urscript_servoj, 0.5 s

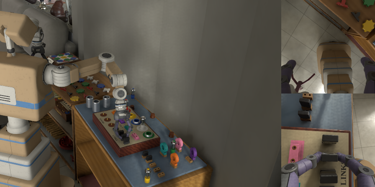R joints 97 28 97 122 57 -3 -11, 24 -632 96, -33 -24 -91, -67 74 5, 23, tips 0 -18 145, 0 21 145. L joints 132 -3 -113 80 -73 42 -99, 404 71 254, 0 0 -100, 0 -100 0, 126, tips 0 75 146, 0 -74 147. Torso joints 396. Base. Camera -1322 -980 1079, 87 18 -46, 23 -97 6
servoj([1.6951, 0.4801, 1.6848, 2.1259, 1.0002, -0.0565, -0.1881]) # right
rq_move(209) # right
set_thumb([0.000, -0.018, 0.145]) # right
set_index([0.000, 0.021, 0.145]) # right
servoj([2.3060, -0.0466, -1.9695, 1.3958, -1.2761, 0.7390, -1.7269]) # left
rq_move(0) # left
set_thumb([0.000, 0.075, 0.146]) # left
set_index([0.000, -0.074, 0.147]) # left
set_torso([0.396])
set_base([0.000, 0.000, 0.0000])

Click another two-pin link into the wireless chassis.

servoj([1.7109, 0.4744, 1.6623, 2.1399, 1.0158, -0.0395, -0.2052]) # right
rq_move(239) # right
set_thumb([0.000, 0.011, 0.130]) # right
set_index([0.000, -0.020, 0.122]) # right
servoj([2.3069, -0.0432, -1.9702, 1.3967, -1.2761, 0.7397, -1.7295]) # left
set_base([0.000, 0.000, 0.0004])
